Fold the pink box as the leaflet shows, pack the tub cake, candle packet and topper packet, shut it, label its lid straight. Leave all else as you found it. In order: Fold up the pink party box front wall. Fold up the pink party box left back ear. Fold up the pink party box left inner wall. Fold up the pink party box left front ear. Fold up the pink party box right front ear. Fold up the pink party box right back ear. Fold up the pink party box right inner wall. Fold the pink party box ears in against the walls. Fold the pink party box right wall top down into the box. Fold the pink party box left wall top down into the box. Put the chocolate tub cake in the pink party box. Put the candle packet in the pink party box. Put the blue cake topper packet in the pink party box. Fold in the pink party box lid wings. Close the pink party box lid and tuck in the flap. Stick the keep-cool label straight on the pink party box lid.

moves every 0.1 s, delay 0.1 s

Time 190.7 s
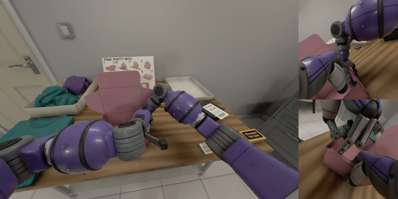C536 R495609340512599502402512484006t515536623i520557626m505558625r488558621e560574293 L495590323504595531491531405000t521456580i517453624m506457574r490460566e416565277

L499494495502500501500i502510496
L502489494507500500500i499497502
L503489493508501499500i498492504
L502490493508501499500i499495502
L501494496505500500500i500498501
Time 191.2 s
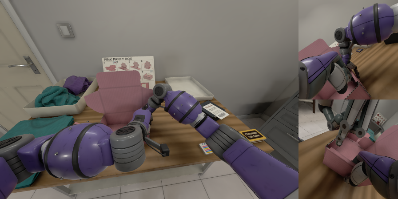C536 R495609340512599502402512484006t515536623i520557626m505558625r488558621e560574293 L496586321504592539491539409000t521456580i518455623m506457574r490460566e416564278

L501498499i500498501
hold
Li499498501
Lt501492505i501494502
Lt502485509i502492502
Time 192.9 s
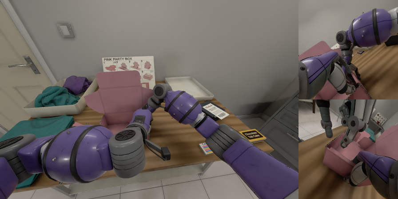C536 R495609340512599502402512484006t515536623i520557626m505558625r488558621e560574293 L496584320504591542491542410027t513490624i521440625m506457574r490460566e417564278

L498508498
L495516497
L495515500
L498509504e496500497
L499507506e497498499
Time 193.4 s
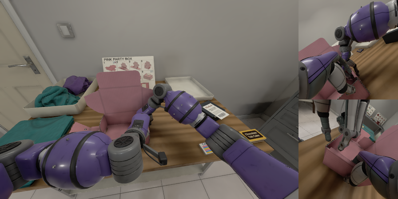C536 R495609340512599502402512484006t515536623i520557626m505558625r488558621e560574293 L494590320504591542491542410027t512491624i521440625m506457574r490460566e415567276

L499505507
L498507505t500499500
L498509503t500497500
Rt502505499m500498499r500501500 L498513502t500496500i499500501
R501503501 L498516502t501494500i499501501
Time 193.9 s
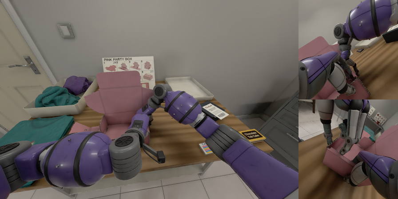C536 R495609340512599502402512484006t515536623i520557626m505558625r488558621e560574294 L494592322505590543491543410028t513492624i521440625m506457574r490460566e414567275

L498517502i499503501
hold
Lt501497500
Lt501499501i500502500
hold
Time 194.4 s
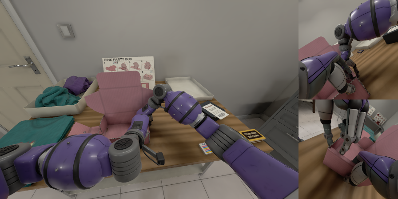C536 R495610340512599502402512484006t516536624i520557626m504558625r488559621e560574294 L494592322506589545491545411025t513489625i520441626m506457574r490460566e413568275

hold
L498518503t500502499i501498499
L498519504t500503498i502496499
L498520504t500503498i502496499
Lt500501499i501497501
L498519503t500499501i499502502
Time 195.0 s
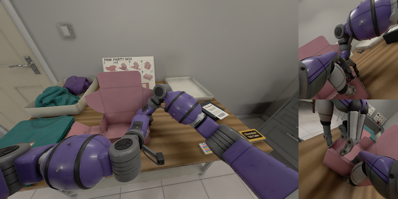C536 R495610340512599502402512484006t516536624i520557626m504558625r488559621e560574294 L494593322506589545491545411029t514492623i522439623m506457574r490460566e413569274

Li498509500
hold
Li499509499
Lt500497500
Lt501496500
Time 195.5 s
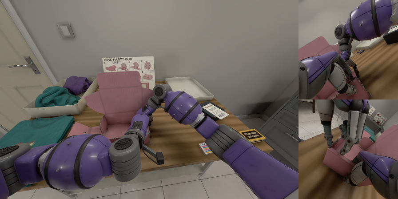C536 R495610340512599502402512484006t516536624i520557626m504558625r488559621e560574294 L494592323506589546491546412027t513492624i520443625m506457574r490460566e413568274

Rt501508497i500493497 Lt501495500i500506500
Rt502519493i500487495m500495498r500499500 Lt501494500i500504500
Rt504529486i499481491m500491496r500497499 Li501501501
Rt505531485i499479491 Lt500497500i501499500
Rm500491496r500497499
hold
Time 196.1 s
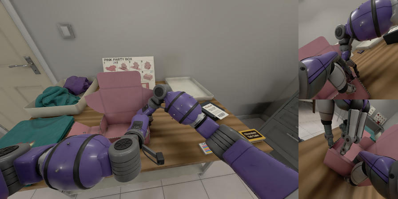C536 R495610340512599502402512484004t515538623i517557625m504557625r488557621e560574294 L494592322506589546491546412024t514489624i521442626m506457574r490460566e413568274

hold
Rt504530484
hold
L498518503t499503500i499499500
Rt504528486i499480491 L499509501t499504500i499498501
Rt504527487i499481491m501492496r500498500 L500498500t498506500i499497501e503493506
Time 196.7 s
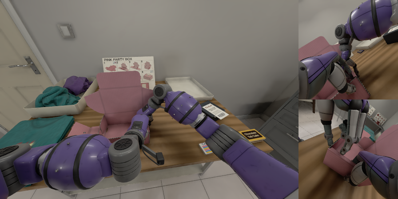C536 R495610340512599502402512484004t516538623i521557626m504557625r488557621e560574294 L494592322506589545491545411026t514490624i521441625m506457574r490460566e413568274

Rt503526488i498481492 L498483500t499501500e502487509
L494470498497500501500t500498500i500499501e498482508
Rt503525488i501482492 L480466498492500501500e485476502
Rr500497499 L465469500488501501500e471471492
L457479499490507501500e457474475
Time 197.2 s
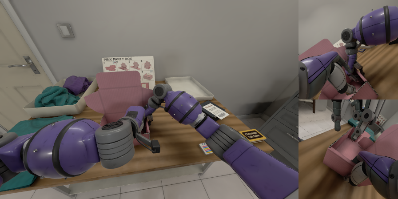C536 R495609340512599502402512484004t516538623i523556626m504557624r488557621e560574293 L488580320504593536490536407029t513491624i520438627m506457574r490460566e411561276

L457489498495513501500
L457496497499516500500
Rt501525489m500494498 L458499497500518500500
L458500497500518500500
L457500497500519499500
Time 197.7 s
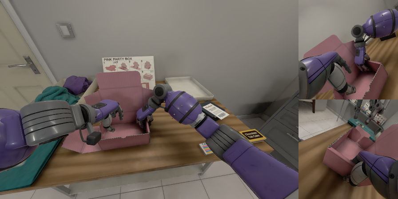C536 R495610340512599502402512484004t517537623i523556625m504556625r487556621e560574293 L465575319510596528465529411028t513491624i520438627m506457574r490460566e386550254

L457500497500519499500
L457500498500518499500
L457500498500518500500
L457499499501518499500
L458501503501518498500
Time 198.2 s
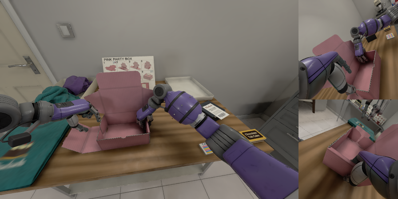C536 R495610340512599502402512484004t517537623i523556625m504556625r487556621e560574293 L442575317519595523437530428028t513491624i520438627m506457574r490460566e375540230

R501503500 L459504508501518497500
R500504500 L460507515503518496500
R500505500 L461509521504518494500e506511524
R501506500 L461510523504518494500
R501507500 L463508522504516495500
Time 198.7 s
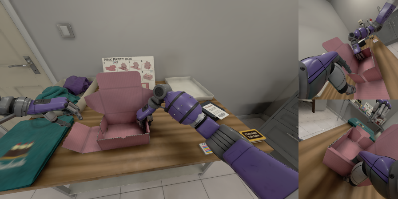C536 R495610340512599503402512484004t517537623i523555625m504556625r487556621e560574293 L420578324534592519421539453028t513491624i520438627m506457574r490460566e376543232

L477507514502510497500
L493503505501503499500
hold
hold
hold
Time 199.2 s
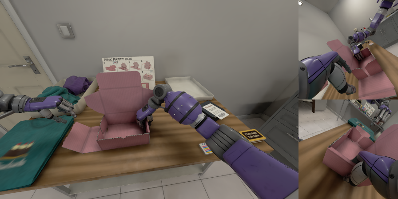C536 R495610340512599503402512484004t517537623i523555625m504556624r487556621e560574293 L412580329541590518418544465028t513491624i520438627m506457574r490460566e380547243

Rt500526488i496482492m500494497r501498500
L500501502
Ri499484493
Ri503486495
hold
Ri500484493r500497499
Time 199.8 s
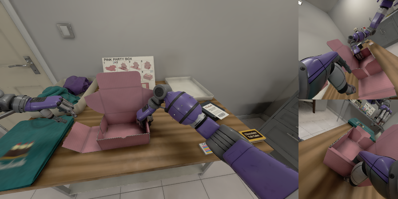C536 R495610340512599502402512484004t516537623i520556625m504556624r488556622e560574293 L412580329540590518417544465028t513491624i520438627m506457574r490460566e380547243

hold
Li500497500m500500501
Lt500505501i500487502m499499512r500501505
Lt501513500i500471501m498490531r499499525
Lt502518499i501465498m498462545r498473550
Lt502516498i501471495m498441535r498445548
Lm500457517r499438525
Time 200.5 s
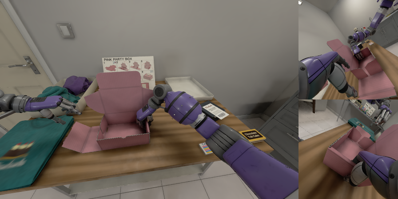C536 R495610340512599502402512484004t516537623i521556625m504556624r488556621e560574293 L412580329540590518417544465061t514503625i521410628m504444609r489457597e380547243

Lm501477501r500466505
Lm500490500r500484498
Lm500493500r500493499
Rt500525489 L500502501m500496500
L502512501502501495500
